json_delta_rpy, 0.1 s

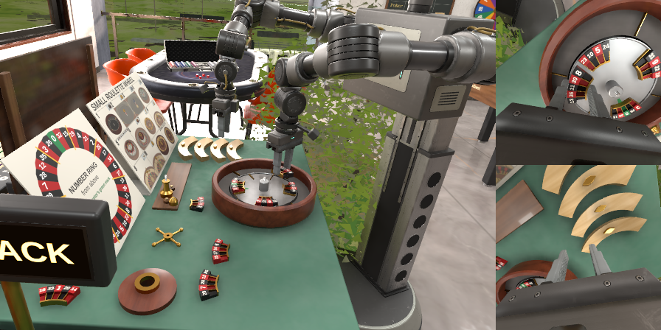R 557 -222 117, 0 0 -100, -64 -77 0, 41. L 455 19 81, 0 0 -100, 93 37 0, 36. Base. Camera 941 837 557, -37 -81 -45, -92 38 6

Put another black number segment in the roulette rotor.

{"left": {"position": {"x": -1.5, "y": 0.2, "z": -4.4}, "grip": 0.24}}
